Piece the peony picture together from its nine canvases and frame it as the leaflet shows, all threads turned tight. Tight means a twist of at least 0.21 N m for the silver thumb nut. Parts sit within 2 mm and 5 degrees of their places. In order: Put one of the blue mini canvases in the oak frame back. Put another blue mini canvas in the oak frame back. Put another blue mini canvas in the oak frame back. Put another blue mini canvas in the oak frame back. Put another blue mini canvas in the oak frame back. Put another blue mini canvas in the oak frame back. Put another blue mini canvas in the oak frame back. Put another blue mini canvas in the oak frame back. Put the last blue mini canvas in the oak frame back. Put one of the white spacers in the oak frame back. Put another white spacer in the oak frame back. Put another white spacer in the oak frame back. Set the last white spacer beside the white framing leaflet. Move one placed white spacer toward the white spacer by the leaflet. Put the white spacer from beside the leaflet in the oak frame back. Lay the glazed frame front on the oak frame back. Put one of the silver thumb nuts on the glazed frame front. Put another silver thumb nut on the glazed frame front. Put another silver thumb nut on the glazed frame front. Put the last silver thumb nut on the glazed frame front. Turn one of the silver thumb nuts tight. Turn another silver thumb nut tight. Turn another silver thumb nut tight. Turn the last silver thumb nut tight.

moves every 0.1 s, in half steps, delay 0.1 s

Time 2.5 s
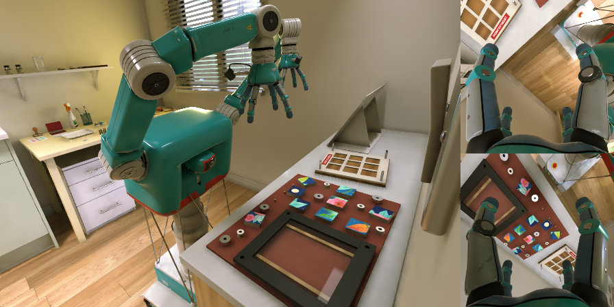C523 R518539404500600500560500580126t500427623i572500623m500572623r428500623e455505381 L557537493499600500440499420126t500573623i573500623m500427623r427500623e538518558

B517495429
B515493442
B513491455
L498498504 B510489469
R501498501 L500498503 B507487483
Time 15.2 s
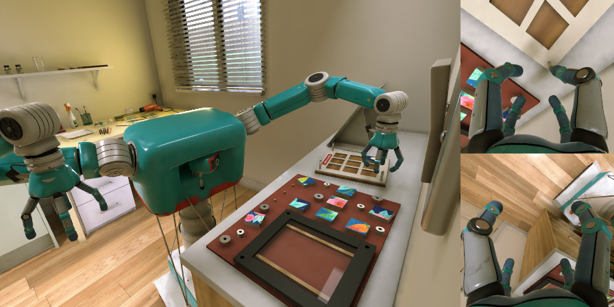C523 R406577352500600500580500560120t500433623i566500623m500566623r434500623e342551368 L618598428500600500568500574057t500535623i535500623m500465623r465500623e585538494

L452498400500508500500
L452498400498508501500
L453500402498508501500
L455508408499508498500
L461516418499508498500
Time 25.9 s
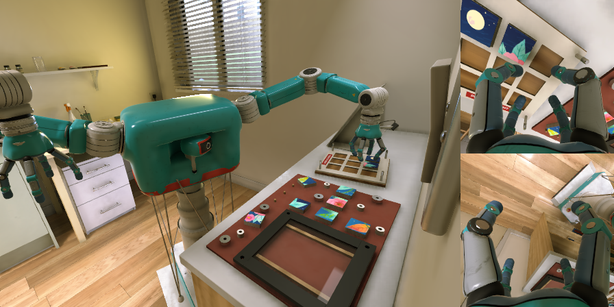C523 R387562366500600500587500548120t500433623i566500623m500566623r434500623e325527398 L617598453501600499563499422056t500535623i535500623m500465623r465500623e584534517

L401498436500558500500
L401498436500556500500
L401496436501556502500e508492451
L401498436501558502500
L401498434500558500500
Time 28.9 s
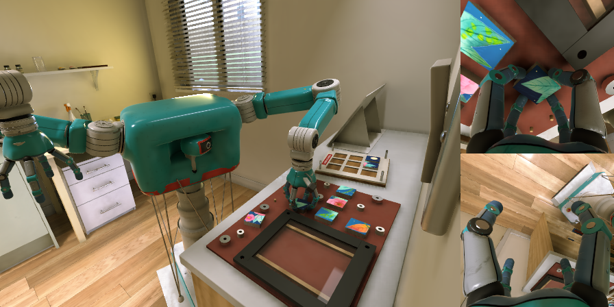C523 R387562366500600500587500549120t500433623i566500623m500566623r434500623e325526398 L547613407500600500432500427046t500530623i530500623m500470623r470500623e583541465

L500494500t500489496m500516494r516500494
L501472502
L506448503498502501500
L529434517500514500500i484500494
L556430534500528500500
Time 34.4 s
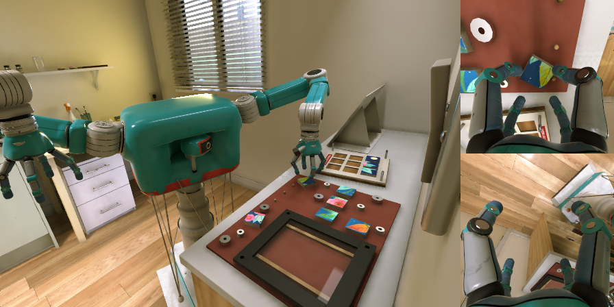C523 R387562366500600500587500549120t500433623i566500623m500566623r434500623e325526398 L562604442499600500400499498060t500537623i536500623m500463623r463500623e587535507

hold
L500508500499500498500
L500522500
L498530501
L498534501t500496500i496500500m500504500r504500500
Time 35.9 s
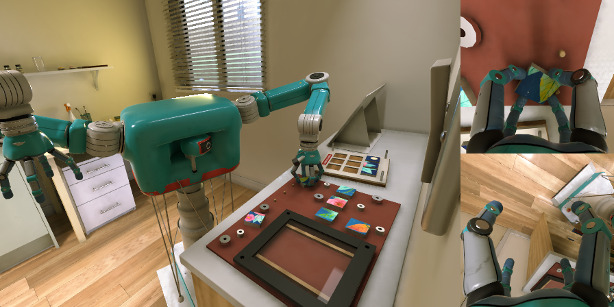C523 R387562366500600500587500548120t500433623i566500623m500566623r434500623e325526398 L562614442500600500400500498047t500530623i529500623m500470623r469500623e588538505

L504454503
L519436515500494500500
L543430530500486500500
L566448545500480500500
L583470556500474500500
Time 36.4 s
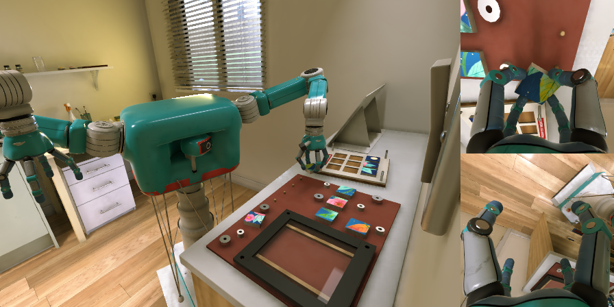C523 R387562366500600500587500549120t500433623i566500623m500566623r434500623e325526398 L569600446500600499401500490046t500530623i529500623m500470623r470500623e585534513

L592488560502472499500
L593496562502472499500
L591498563500470500500
L593498562500470500500
L593498562500472500500
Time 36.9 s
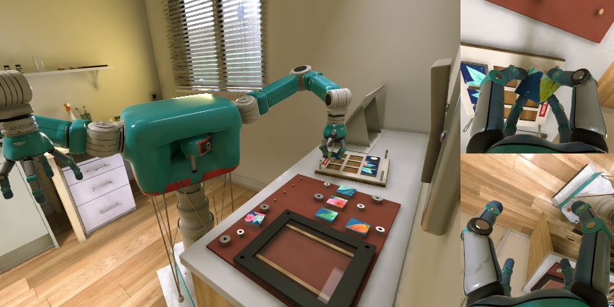C523 R387562366500600500587500548120t500433623i566500623m500566623r434500623e325526398 L594598462500600500407500463046t500530623i529500623m500470623r470500623e578532530

L593500562502472499500
L591502563502470499500
L589506559500472500500
L582518554499476498500
L569530545501478497500
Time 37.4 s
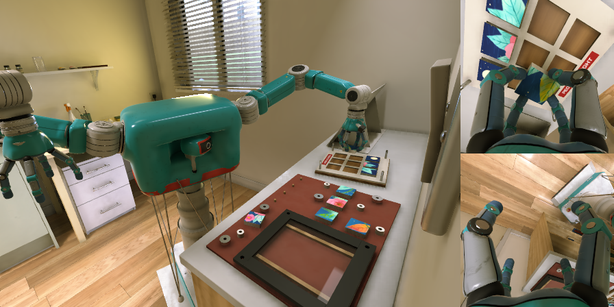C523 R387562366500600500587500548120t500433623i566500623m500566623r434500623e325526398 L617599477499600500419499442046t500530623i529500623m500470623r470500623e576531534

L543536530502486499500
L521536514500494500500
L505522506
hold
hold
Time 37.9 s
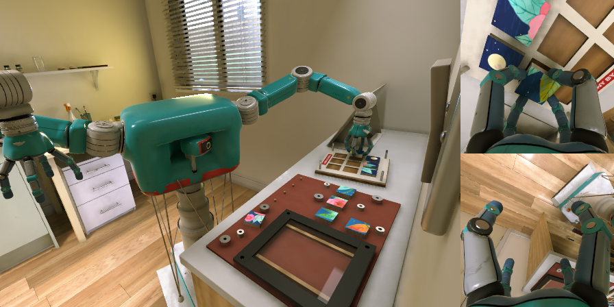C523 R387562366500600500587500548120t500433623i566500623m500566623r434500623e325526398 L628607484499600500426500433046t500530623i529500623m500470623r470500623e578533532

hold
L499508498501498497500
L499520498501496497500
L497522499501496497500
L500514500
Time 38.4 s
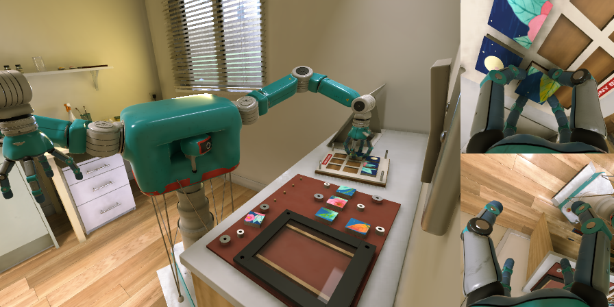C523 R387562366500600500587500548120t500433623i566500623m500566623r434500623e325526398 L627610484501600501427501431046t500530623i529500623m500470623r470500623e578533531

L500506500500500500500
hold
hold
L498500501t500492498i488500496m500512496r512500496
Lt500497499i496500499m500504499r504500499
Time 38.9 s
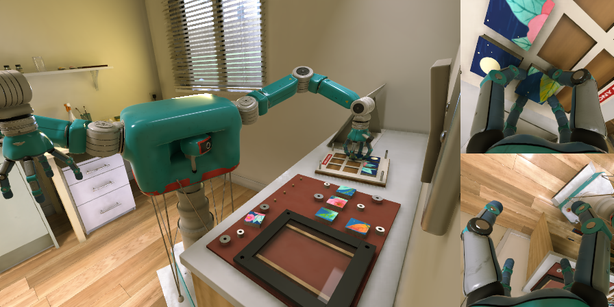C523 R387562366500600500587500548120t500433623i566500623m500566623r434500623e325526398 L627612484502600501428502431046t500530623i529500623m500470623r470500623e579533531

L497500504t500501500i501500500m500499500r499500500
Lt500502500i502500500m500498500r498500500
L496496502t500502500r498500500
L498490501i501500500m500499500
L498470501
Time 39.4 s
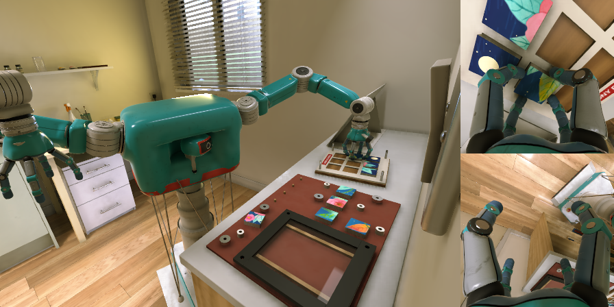C523 R387562366500600500587500548120t500433623i566500623m500566623r434500623e325526398 L627611484502600501428502431051t500532623i532500623m500468623r468500623e578533532

L495448494
L477438465i501500500m500499500
L457442434500498500500t500501500i502500500r499500500
L443462412
L436482403m500499500
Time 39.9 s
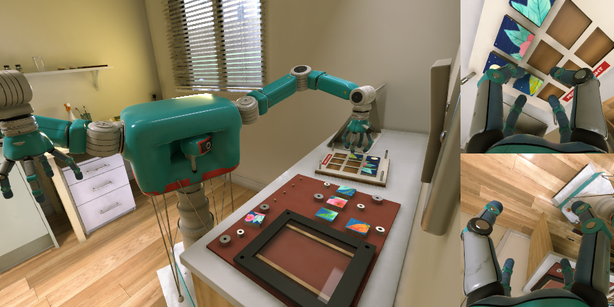C523 R387562366500600500587500548120t500433623i566500623m500566623r434500623e325526398 L620598474502600501428502431053t500533623i533500623m500467623r467500623e578532532

L431494398498498501500
L431498398t500501500
L433498397499498503500
L433498397e526510421
L431498398500498500500e522508416
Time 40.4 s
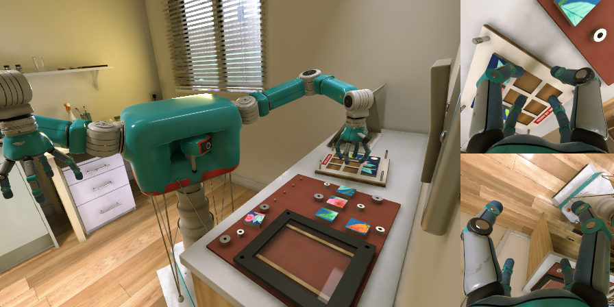C523 R387562366500600500587500548120t500433623i566500623m500566623r434500623e325526398 L604598449501600501429501430054t500534623i534500623m500466623r466500623e585536518

L431496398
L432498400498498501500
L434500399498496501500
L437506404
L440514414
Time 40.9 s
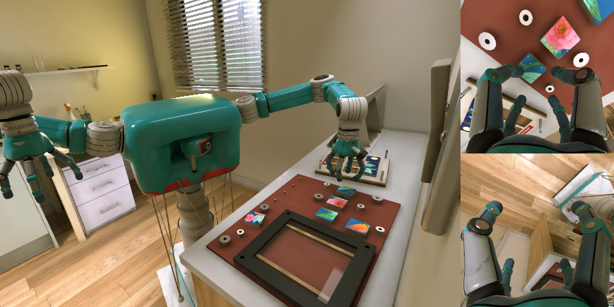C523 R387562366500600500587500548120t500433623i566500623m500566623r434500623e325526398 L583598418501600501431501428055t500534623i534500623m500466623r466500623e589539492

L458524441
L476528467
L491518487
hold
hold
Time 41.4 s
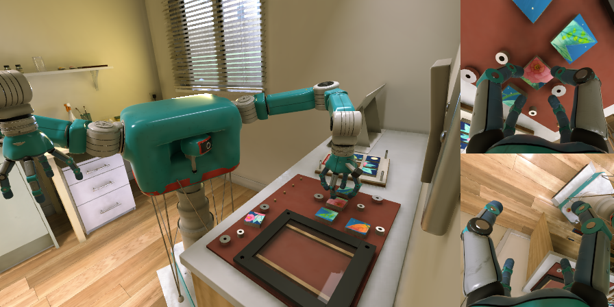C523 R387562366500600500587500548120t500433623i566500623m500566623r434500623e325526398 L575604406501600500431501428055t500534623i534500623m500466623r466500623e587544476

L499498503
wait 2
L501508502500498500500
L502522504499498503500
L502532504499498503500
L502532504t500497500i496500500m500504500r503500500
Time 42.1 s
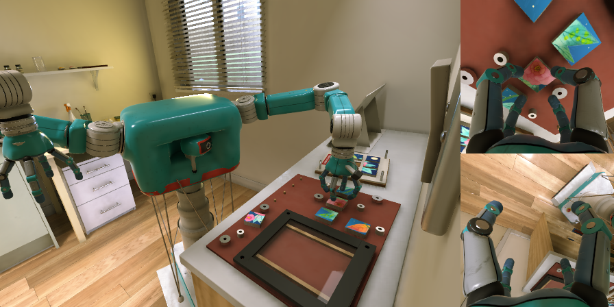C523 R387562366500600500587500548120t500433623i566500623m500566623r434500623e325526398 L576607407500600500432500427055t500534623i534500623m500466623r466500623e588545477

L499528503t500496500m500505500r504500500
L498518501i495500500
L498510501t500496500i496500500m500505500r504500500
Lt500500501i499500500m500501500r500500501
Lt500496499i493500498m500507498r507500498
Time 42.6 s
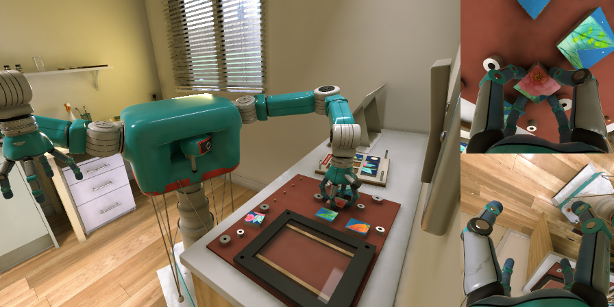C523 R387562366500600500587500548120t500433623i566500623m500566623r434500623e325526398 L576613407500600500432500427048t500531623i530500623m500470623r469500623e588548477

Lt500491497i487500496m500514495r513500496
Lt500488496i483500494m500517494r517500494
hold
L498494501
L501476502
L503452505
L514434522500498500500e501466529
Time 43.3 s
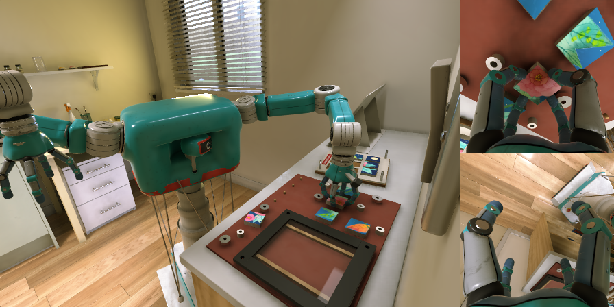C523 R387562366500600500587500548120t500433623i566500623m500566623r434500623e325526398 L576610407499600500432500427045t500530623i529500623m500471623r471500623e588547477

L528428542500496500500e503458548
L543448566500496500500
L552472583500494500500
L559486591500494500500
L561494595500494500500
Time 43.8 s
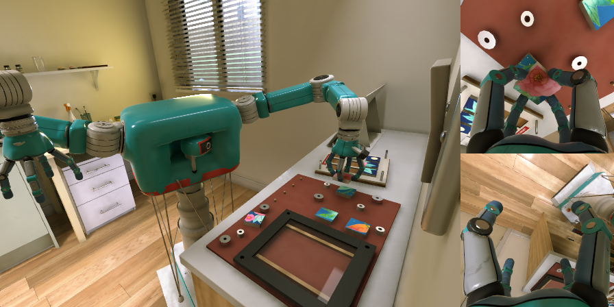C523 R387562366500600500587500548120t500433623i566500623m500566623r434500623e325527398 L586598423500600500435499424045t500530623i529500623m500471623r471500623e589539492

L561498595502494499500
L561498592502494499500
L561498592500494500500
L560498593500494500500
L560500593502494499500
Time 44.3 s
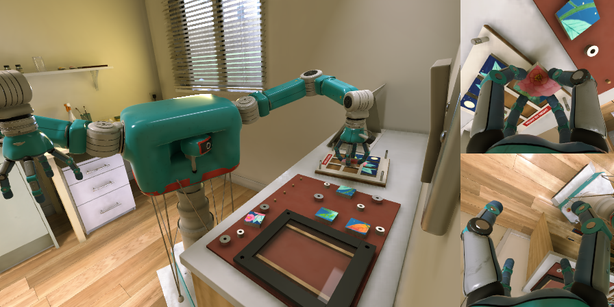C523 R387562366500600500587500548120t500433623i566500623m500566623r434500623e325527398 L602598446500600500439500421045t500530623i529500623m500471623r471500623e585536516

L559506591502494499500
L554518582500494500500
L546530571
L528538544500498500500
L513536520
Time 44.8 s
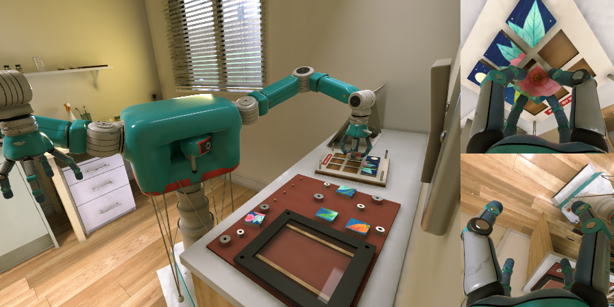C523 R387562366500600500587500548120t500433623i566500623m500566623r434500623e325527398 L617602469500600500443500418045t500530623i529500623m500471623r471500623e580533529

L504520507
hold
hold
hold
hold
L499510498
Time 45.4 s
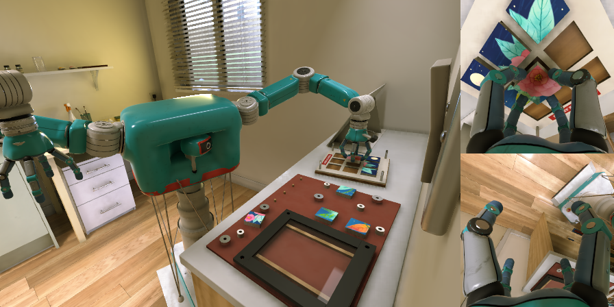C523 R387562366500600500587500548120t500433623i566500623m500566623r434500623e325527398 L618607472500600500444500417045t500530623i529500623m500471623r471500623e580534529

L501522497
L502522499
L500514500
L498506501
hold
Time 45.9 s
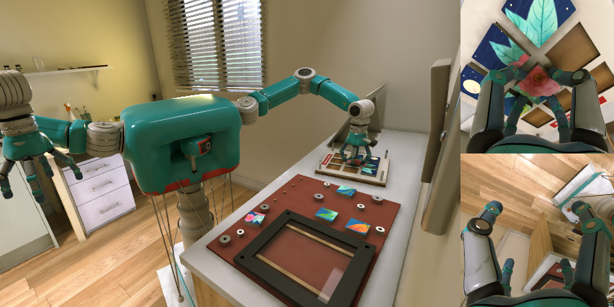C523 R387562366500600500587500548120t500433623i566500623m500566623r434500623e325527398 L619611471500600500444500417045t500530623i529500622m500471623r470500623e581535528

hold
L493502504
L486502507
L480500508
L474500511
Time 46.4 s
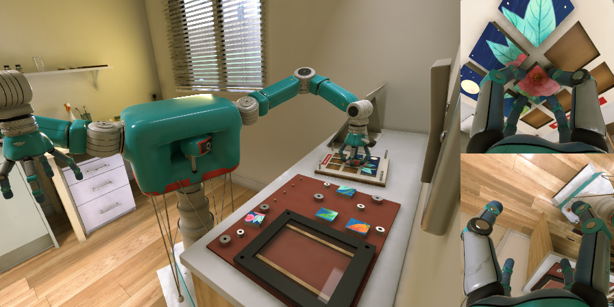C523 R387562366500600500587500548120t500433623i566500623m500566623r434500623e325527398 L617612472501600500443500418045t500529623i529500623m500471623r471500622e580534528

L472500512
L474500511
L474500511
L474500511
L476500510
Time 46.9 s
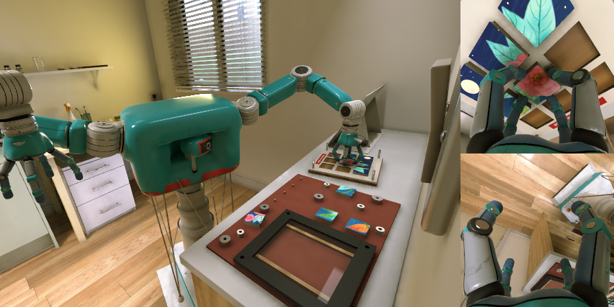C523 R387562366500600500587500548120t500433623i566500623m500566623r434500623e325527398 L611612474501600500443500418045t500529623i529500623m500471623r471500622e578532532

L480500510
L489500506
L497500504
hold
hold
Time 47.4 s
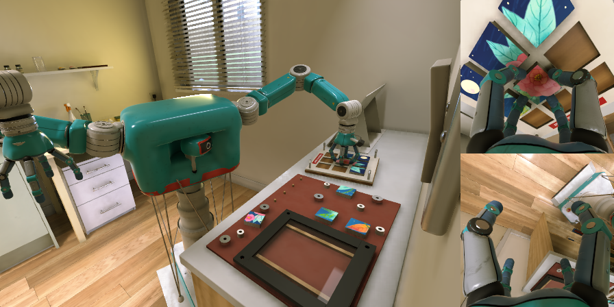C523 R387562366500600500587500548120t500433623i566500623m500566623r434500623e325527398 L609612475501600500443500418045t500530623i529500623m500471623r471500622e576531533

L496500502t500494498i492500498m500508498r508500498
L496500500t500499500i499500500m500501500r501500500
L494500501t500502500i501500500m500499500r499500500
L491500500t500503500i503500500m500497500r497500500
L493498499
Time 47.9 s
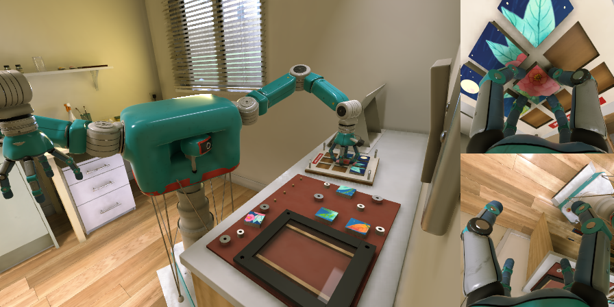C523 R387562366500600500587500548120t500433623i566500623m500566623r434500623e325527398 L609612475501600500443500417048t500531623i531500623m500470623r470500623e576531533

L496490500
L496470500
L491450496498498501500t500502500i501500500m500498500r498500500
L471440475
L446442453500498500500t500502500i502500500r498500500
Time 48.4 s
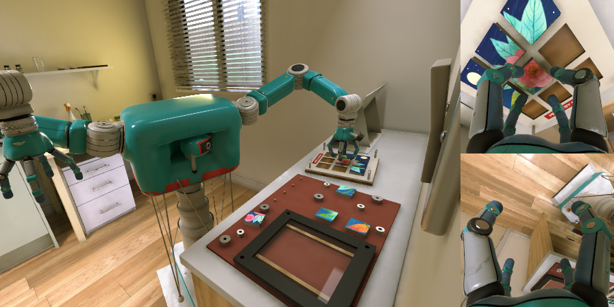C523 R387562366500600500587500548120t500433623i566500623m500566623r434500623e325527398 L607606475500600500444500417052t500533623i533500623m500467623r467500623e575530535

L425460438m500498500r498500500
L413482428500496500500t500501500
L409494425
L409496425500496500500
L409498425499496503500e535516428
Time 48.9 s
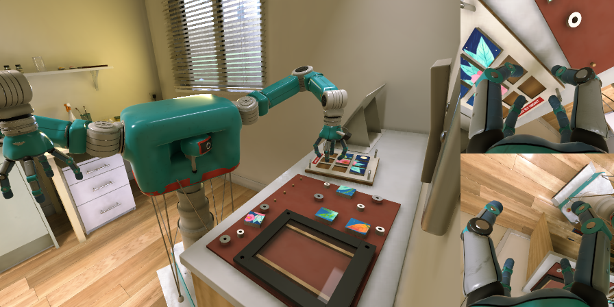C523 R387562366500600500587500548120t500433623i566500623m500566623r434500623e325527398 L585598455501600500446500416057t500535623i535500623m500465623r465500623e580532528

L408498424499496503500e533512415
L408496424500496500500
L408498426500496500500
L408498426498496501500
L408498426500496500500
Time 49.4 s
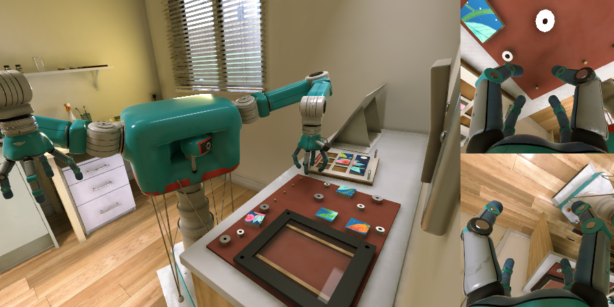C523 R387562366500600500587500548120t500433623i566500623m500566623r434500623e325527398 L559598435500600500449500414057t500535623i535500623m500465623r465500623e588537503

L409496425500496500500
L409498425500496500500e481508377
L408498426498496501500e467500380
L408498426498496501500
L409498425500496500500
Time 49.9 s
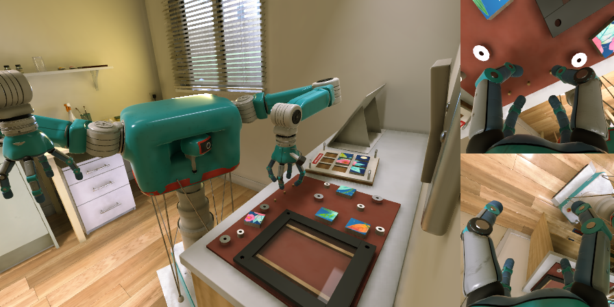C523 R387562366500600500587500548120t500433623i566500623m500566623r434500623e325526398 L534598414500600500452500412057t500535623i535500623m500465623r465500623e584539469

L410498427
L416508433498498501500
L423518439498496501500
L447524458
L470526477
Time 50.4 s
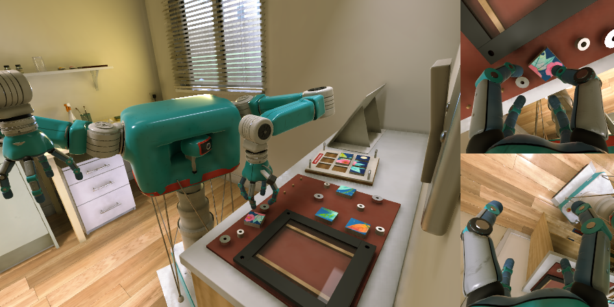C523 R387562366500600500587500548120t500433623i566500623m500566623r434500623e325527397 L512601395500600500455501411057t500535623i535500623m500465623r465500623e568542442

L489518492
L497506499
hold
hold
L503508501
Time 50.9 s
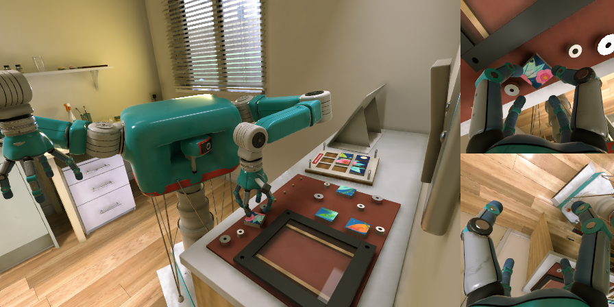C523 R387562366500600500587500548120t500433623i566500623m500566623r434500623e325527397 L509604393500600500455500411057t500535623i535500623m500465623r465500623e565545438

L504520498500498500500
L502528499
L500532500t500496500i496500500m500504500r504500500
L500528500t500495500i495500500
L501518502m500505500r505500500
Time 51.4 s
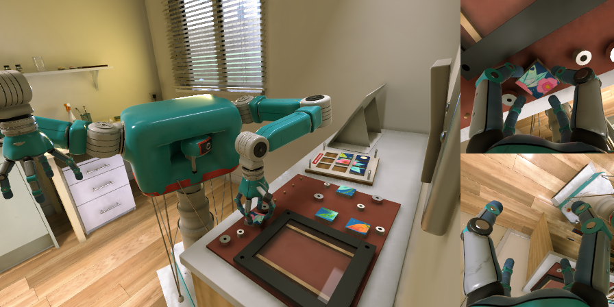C523 R387562366500600500587500548120t500433623i566500623m500566623r434500623e325527397 L510611393500600500456500410054t500534623i534500623m500466623r466500623e565549438

L501508502t500495500i495500500m500504500r504500500
Lt500495500i495500500m500504500r504500500
L498498501t500499500i499500500m500501500r501500500
Lt500496498i494500498m500507498r507500498
Lt500492497i487500496m500513496r513500496
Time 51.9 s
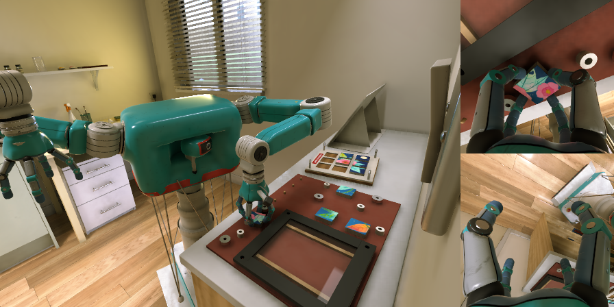C523 R387562366500600500587500548120t500433623i566500623m500566623r434500623e325527397 L510613393500600500456500410047t500530624i530500623m500469623r469500623e565550438

Lt500488496i483500494m500517494r517500494
L499494503
L501472502
L505448504
L524434521
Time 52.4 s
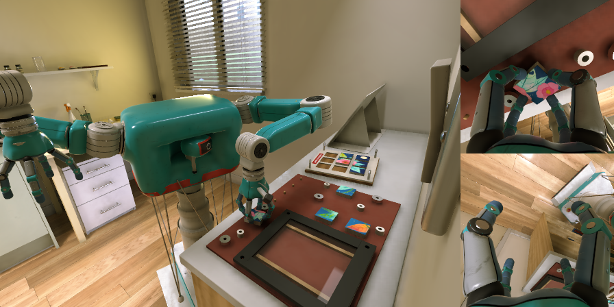C523 R387562366500600500587500548120t500433623i566500623m500566623r434500623e325527397 L510610393500600500456500410045t500529623i529500623m500471623r471500623e565549438

L550430539500502500500
L575450558500504500500e558466578
L588476569500504500500
L593490575502504499500
L593496575502504499500
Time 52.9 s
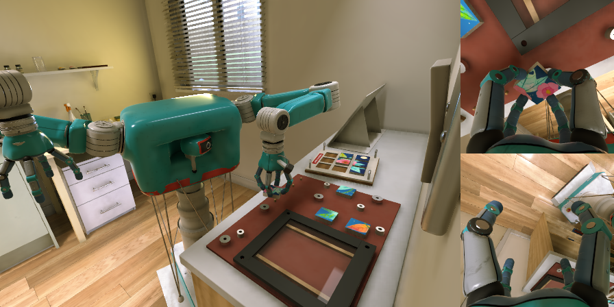C523 R387562366500600500587500548120t500433623i566500623m500566623r434500623e325526398 L528598407500600499454499411045t500529623i529500623m500471623r471500623e577540454

L594498573500504500500
L594498573500504500500
L595498575502504499500
L594496573502504499500e509484617
L595496575500504500500e497482616
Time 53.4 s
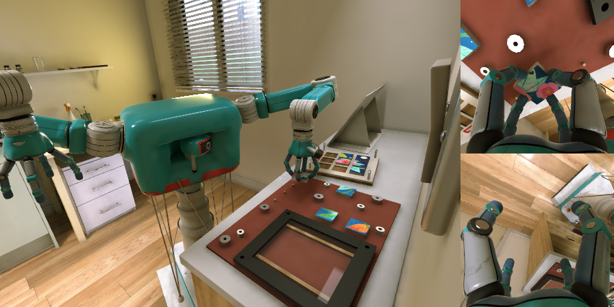C523 R387562366500600500587500548120t500433623i566500623m500566623r434500623e325526398 L554598427500600500450500413045t500529623i529500623m500471623r471500623e588540487

L593498575500504500500e489484614
L595498575500504500500
L595498575502504499500
L595500575502506499500
L592504574
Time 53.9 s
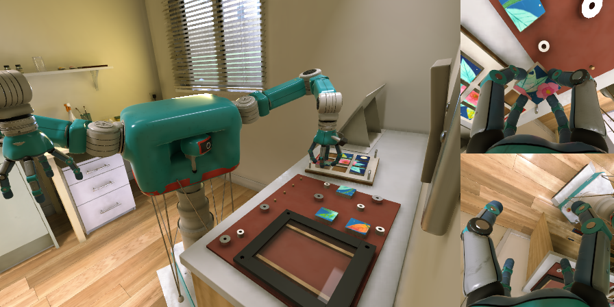C523 R387562366500600500587500548120t500433623i566500623m500566623r434500623e325526398 L580598447500600500447500415045t500529623i529500623m500471623r471500623e585535516

L585516568499504498500
L576530560499504498500
L550538539
L524538519
L508522507
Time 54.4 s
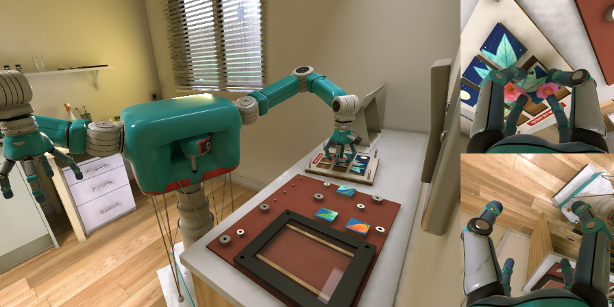C523 R387562366500600500587500548120t500433623i566500623m500566623r434500623e325526398 L599605462500600500445500417045t500529623i529500623m500471623r471500623e579533529

L501506502
hold
hold
hold
L501508497500502500500
L504518495501502502500
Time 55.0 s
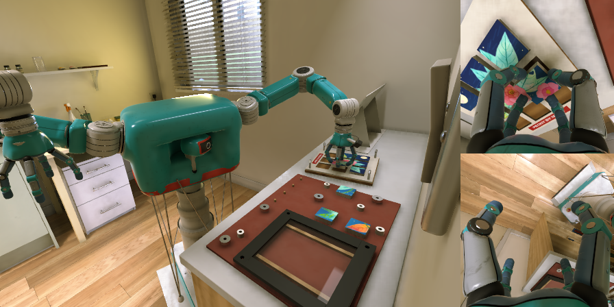C523 R387562366500600500587500548120t500433623i566500623m500566623r434500623e325526398 L600607463500600500445500417045t500529623i529500623m500471623r471500623e580533528

L504520498
L502514499
L500506500
hold
hold
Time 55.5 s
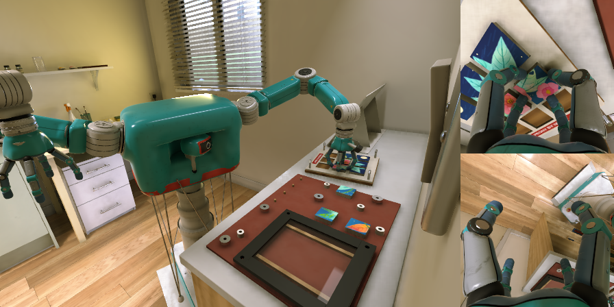C523 R387562366500600500587500548120t500433623i566500623m500566623r434500623e325526398 L600611462500600500444500417045t500529623i529500623m500471623r471500623e581534527

L498498501t500495499i492500498m500508498r508500498
Lt500501500i499500500m500501500r501500500
L496498500t500502500i501500500m500499500r499500500
Lt500503500i503500500m500497500r497500500
L497496499
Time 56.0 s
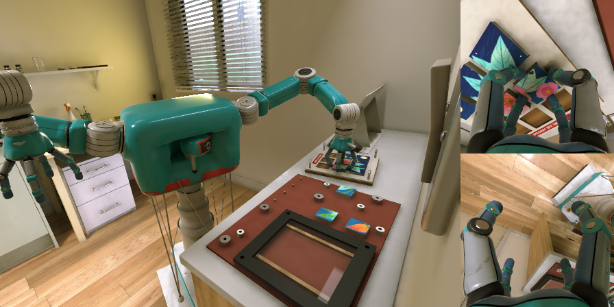C523 R387562366500600500587500548120t500433623i566500623m500566623r434500623e325526398 L600611462500600500444500417048t500531623i530500623m500469623r469500623e581534527

L497490499
L497468499m500499500
L495448494500496500500t500502500i503500500m500498500r498500500
L481440463500478500500t500503500
L464446431500460500500i503500500r498500500
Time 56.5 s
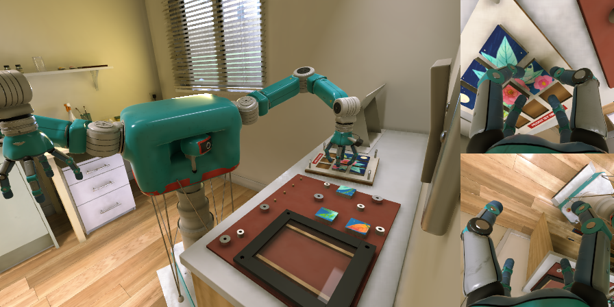C523 R387561366500600500587500548120t500433623i566500623m500566623r434500623e325526398 L599604460500600500447500415054t500533623i533500623m500466623r466500623e580533528

L450464409500448500500
L442484397500440500500m500499500r499500500e532516414
L442494393500438500500r499500500e528514398
L442496393500436500500
L441498395500436500500
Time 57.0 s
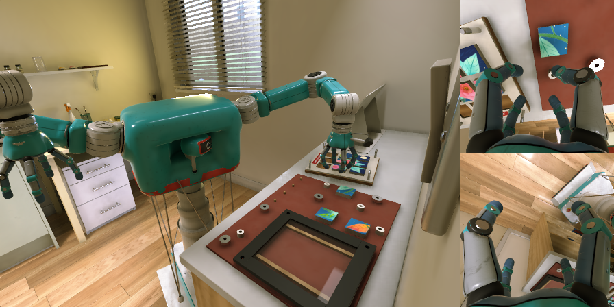C523 R387562366500600500587500548120t500433623i566500623m500566623r434500623e325526398 L585598433500600500497500400057t500535623i535500623m500465623r465500623e587537508

L441498395500438500500
L440498394498436501500
L441500395497438499500
L445508402499440498500e474506394
L449516411500446500500
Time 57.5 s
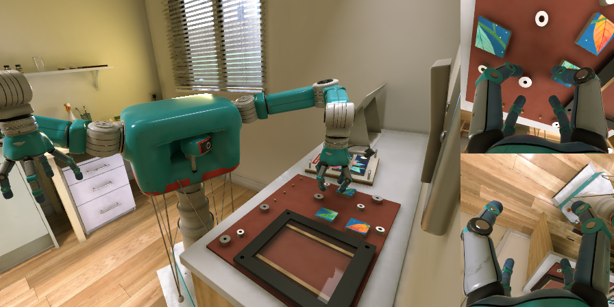C523 R387562366500600500587500548120t500433623i566500623m500566623r434500623e325526398 L569598404500600500553500415057t500535623i535500623m500465623r465500623e587542477

L465524437500462500500
L481528467497478499500
L491518487497490499500
hold
hold
